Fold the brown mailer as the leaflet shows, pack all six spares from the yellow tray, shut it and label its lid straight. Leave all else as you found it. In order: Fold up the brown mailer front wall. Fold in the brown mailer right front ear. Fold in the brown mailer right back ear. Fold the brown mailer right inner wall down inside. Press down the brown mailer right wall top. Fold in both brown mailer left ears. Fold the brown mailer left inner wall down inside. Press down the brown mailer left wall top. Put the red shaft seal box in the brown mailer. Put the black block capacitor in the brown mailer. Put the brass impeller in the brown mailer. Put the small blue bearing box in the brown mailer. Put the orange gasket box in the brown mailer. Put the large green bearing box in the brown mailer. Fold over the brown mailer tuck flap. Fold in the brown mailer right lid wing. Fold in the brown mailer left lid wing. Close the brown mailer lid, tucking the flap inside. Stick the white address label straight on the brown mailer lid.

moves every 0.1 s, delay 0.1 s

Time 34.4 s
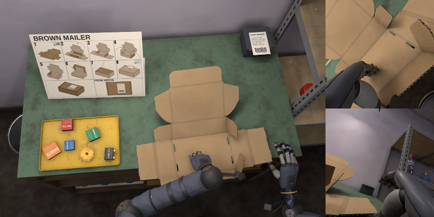C569 R610802318473544586515414548081t515499624i521594625m504595625r488595622l472595607e677772222 L541809301491596475502475403096t515514623i521394624m504394626r487393622l472396602e474784262

R494479513473497511500e514477508 Lm502497500
R491484513474496510500e513475519
R490489514474495509500 Lm502496500
R488494514474493509500t501502501
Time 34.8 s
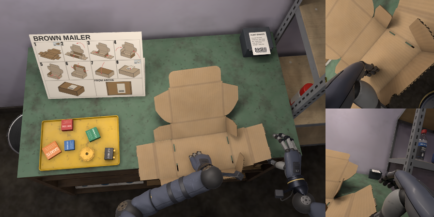C569 R607794323459570558524446581082t514497624i521594625m504595625r488595622l472595607e684758229 L541809301491596474502475403096t516511623i521394624m504394625r487393622l472396602e474784262

R486498513474492509500
R486500514475492508500 Lt500497501
R486500514476492507500t502503501
R486500513478493507500 Lt499498500m503498501
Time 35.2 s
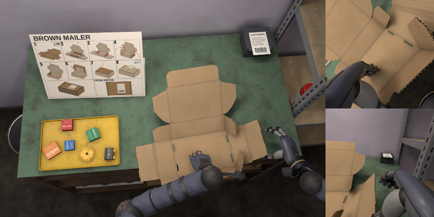C569 R600794327445580525517482597083t514497624i521594625m504595625r488595622l472595607e685750242 L541809301491596475502475403096t517510624i521394624m503392625r487393622l472396602e474784262

R490499508486496505500t503504500 Lt498498500m503499501
Rt503502500
R500501501499500500500 Lm503499501
hold
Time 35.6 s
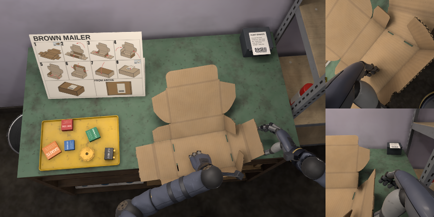C569 R598793328440579513513494599079t515501625i521594625m504595625r488595622l472595607e685749246 L541810301491596475502475403096t516509624i521394624m503392625r487393622l472396602e474784262

R500501501t502499500
Lm504500501
Rt501498500
Lt499499500m504500502
Rt501498500
hold
Lm503500501
Rt501498499
hold
Rt500498499 Lm503501501
Rt500498500
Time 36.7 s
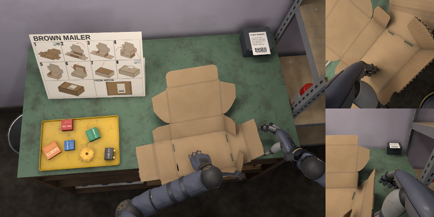C569 R598793328440579513514494599081t515499624i521594625m504595625r488595622l472595607e685749246 L540810302491596475503475403096t515509623i521394624m504393625r487393622l472396602e474784262

hold
Lm503501502
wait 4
Rt501500500 Lt500499500
hold
hold
Lm503502502
Rt501500500
hold
hold
hold
Rt501500500
Lm503502501
hold
R497502507498499502500t501494500i500507500m500506500r500506500l500506497
R490506521492497506500t502489499i500509500m500511501r500509500l500507496
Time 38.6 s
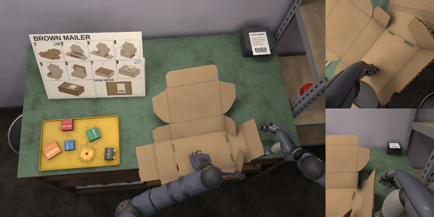C569 R597794329440579512513495599085t515497624i521597625m504597625r488597622l472596606e684750247 L540810302491596475502475403096t516508623i521394624m504393625r487393622l472396602e474784262

R483510534488494510500t502488497m500510500l500507496
R480510539487493511500t502491497i500504499r500506500l499506497 Lt500502500
R480510539487494511500t502496498l499505497 Lt500503500
R481510538486494511500t504499499 Lt500503499
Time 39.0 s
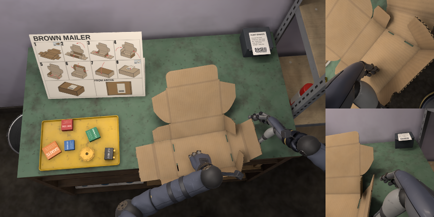C569 R589797343428569491503515599096t514483621i521605624m504606625r487607622l472603603e675755262 L540810302491596475502475403096t515511623i521394624m504393625r487393622l472396602e474784262

R481510537487494511500t505501501 Lm502502502
R480510535488494512500t505503502l501500500
R480510528490494516500t503504502l501499501 Lt499501500
R481507516494493523500t500504502l500499501
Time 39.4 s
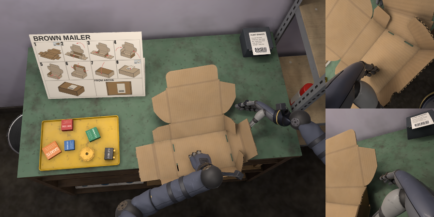C569 R580800357418550472487532594096t518484622i521605624m504607625r487607622l472604602e658763275 L540810302491596475502475403096t515512622i521394624m504394625r487393622l472396602e474784262

R485502502502493521500t500504502l499501500 L498508497495504499500t500500501
R493492490513496506500t500505501 L495508498494512500500
R499483482520500491500t500504501 L493507499493518500500
R501480477521503486500t500503501 L491507500492522501500t499497501
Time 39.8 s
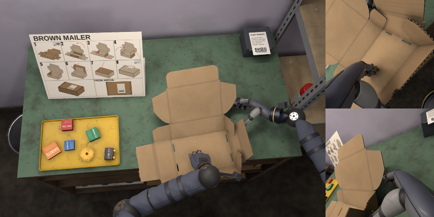C569 R577797354415545473477516596096t516489623i521606624m504607625r487607622l472604603e657768272 L539809302487596475489474404096t517515622i521394624m503395625r487393622l472396602e471782262

R499481476518504486500 L490507502492525501500t498496501m504500502
R498484476513505486500t500499500 L490507503492527501500m504499501
R497486476509508487500i501500500 L490507504492527502500t498497501m504496501
R496490476505513493500t501497499 L490508504493526502500m504494500
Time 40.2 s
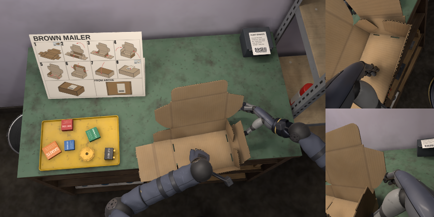C569 R577791344425566491488499599096t514490624i520606624m504607625r487607622l472604603e671759265 L535808304475594477457468416096t517512623i520394624m504401627r487393622l472396602e465777264

R495493477502517498500i502500500e505516478 L491508504493524502500t497498501i501500500m504491500
R492496485501520499500t502497499e491533480 L493509502494516502500m503489499
R489499496502524498500e478540488 L496509500495507501500m502487499
R487503502505525497500t502498499i503498500 Lt495498500m502485498
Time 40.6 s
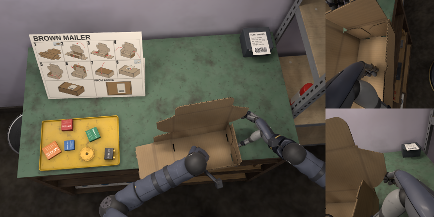C569 R575789338428568515517496599096t513487622i520607623m504607625r487607622l472604603e668769257 L533808306470594481440466428096t518512623i519393624m505401627r487393622l472396602e462775265

R486506504507525497500t504500500i503498501 Lt494498501i503501501m502484498
R485510505507523495500 Lt494498500i503502501m502482497
R486515506504521492500t503510503i502493503m500496500r500497500l500497502 Lt494498500m501481497
R490518504494517492500t499510502i501491502m500494500r500495500l500496502 L499509499t496498500i500501500m502481496
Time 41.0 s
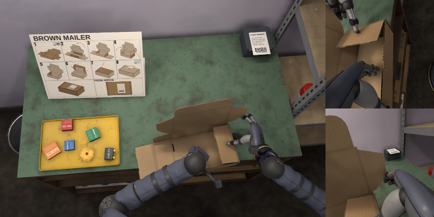C569 R571792340443570542547486587096t517487623i520607624m504606625r488606622l472603603e652785255 L532808306470593481440466428096t513512623i522396625m504398626r487393622l472396602e462775265

R495519500482513493500t498504502i501495502m500497501r500497500l500499500 Li499498499m502481496
R499520495476507496500t497501500i501499500m500499500e479501519 Lm503481496
R499519491477501499500t496498500i500502500e491497513 Lt502501500m503481496
R500515485487489501500 Lt503502500m503481496
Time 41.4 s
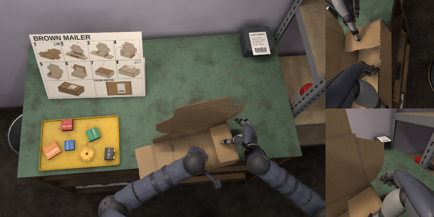C569 R570799337450583525556509583095t519492624i521602625m504602625r488603622l473598605e642787262 L532808306470593481440466428096t511510623i521398625m504397625r487393622l472396602e462775265

R501510480499479503500t494499499 Lt503502500m503480496
R502507484503483503500t493500499 Lt502501500m503479496
Lm503479496
R501502501500498500500t493499499 Lm503478495
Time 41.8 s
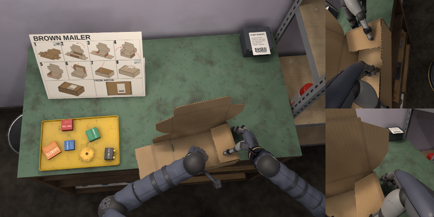C569 R569801330443581514537511592095t517492624i521602625m504602625r488603622l473598605e650785257 L532808306470593481440466428096t515512623i521398625m504395625r487393622l472396602e461775265

hold
Rt494500499
Rt495501499
Rt496503500
